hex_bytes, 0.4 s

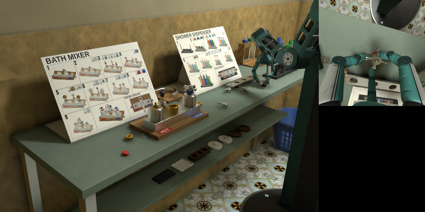R 542 499 1573, 0 100 0, -86 0 -50, 40, tips 0 -26 152, 27 15 152, -24 14 152. Base. Camera 526, 0 38 92, 100 -1 0

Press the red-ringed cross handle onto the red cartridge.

8178BE64D7FF80273AD5A8008327F57BB7D97D583D7F17E5800800800
